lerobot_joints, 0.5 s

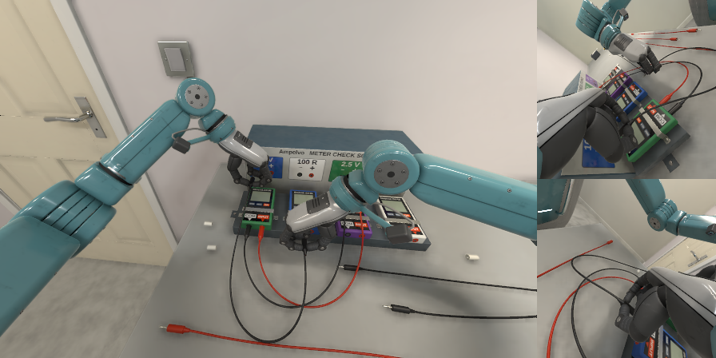R joints 93 36 -79 110 98 -63 -21, 441 -37 57, -1 0 -100, -2 100 0, 0, tips 18 35 106, 19 55 108, 7 45 63. L joints 84 22 -47 76 89 -92 -45, 569 86 105, 3 0 -100, 4 100 0, 0, tips 18 -36 106, 19 -56 108, 6 -44 63. Torso joints 216. Base. Head 6 38. Camera 193 9 422, 79 8 -61, 10 -100 0
{"right_j1.pos": 93.0, "right_j2.pos": 36.2, "right_j3.pos": -79.2, "right_j4.pos": 110.1, "right_j5.pos": 98.1, "right_j6.pos": -63.0, "right_j7.pos": -20.6, "right_grip.pos": 0, "right_thumb_x.pos": 17.9, "right_thumb_y.pos": 35.5, "right_thumb_z.pos": 105.8, "right_index_x.pos": 19.2, "right_index_y.pos": 55.2, "right_index_z.pos": 107.8, "right_middle_x.pos": 6.7, "right_middle_y.pos": 44.7, "right_middle_z.pos": 62.7, "left_j1.pos": 83.7, "left_j2.pos": 22.1, "left_j3.pos": -47.4, "left_j4.pos": 76.5, "left_j5.pos": 89.0, "left_j6.pos": -91.8, "left_j7.pos": -45.0, "left_grip.pos": 0, "left_thumb_x.pos": 18.0, "left_thumb_y.pos": -35.9, "left_thumb_z.pos": 105.8, "left_index_x.pos": 18.8, "left_index_y.pos": -55.7, "left_index_z.pos": 108.0, "left_middle_x.pos": 6.4, "left_middle_y.pos": -44.3, "left_middle_z.pos": 63.2, "t1.pos": 216.2, "forward.pos": 0.0, "left.pos": 0.0, "turn_left.pos": 0.0, "pan.pos": 5.7, "tilt.pos": 37.7}

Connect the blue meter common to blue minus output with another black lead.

{"right_j1.pos": 90.5, "right_j2.pos": 33.4, "right_j3.pos": -80.4, "right_j4.pos": 105.7, "right_j5.pos": 95.7, "right_j6.pos": -61.1, "right_j7.pos": -23.0, "right_grip.pos": 0, "right_thumb_x.pos": 19.0, "right_thumb_y.pos": 48.3, "right_thumb_z.pos": 99.7, "right_index_x.pos": 21.7, "right_index_y.pos": 41.5, "right_index_z.pos": 98.3, "right_middle_x.pos": 6.7, "right_middle_y.pos": 44.7, "right_middle_z.pos": 62.7, "left_j1.pos": 84.8, "left_j2.pos": 17.5, "left_j3.pos": -48.7, "left_j4.pos": 65.4, "left_j5.pos": 86.6, "left_j6.pos": -89.4, "left_j7.pos": -52.1, "left_grip.pos": 0, "left_thumb_x.pos": 19.8, "left_thumb_y.pos": -50.7, "left_thumb_z.pos": 97.7, "left_index_x.pos": 21.7, "left_index_y.pos": -41.8, "left_index_z.pos": 99.1, "left_middle_x.pos": 6.4, "left_middle_y.pos": -44.4, "left_middle_z.pos": 63.1, "t1.pos": 216.1, "forward.pos": -0.1, "left.pos": 0.0, "turn_left.pos": 0.0, "pan.pos": 5.7, "tilt.pos": 37.7}
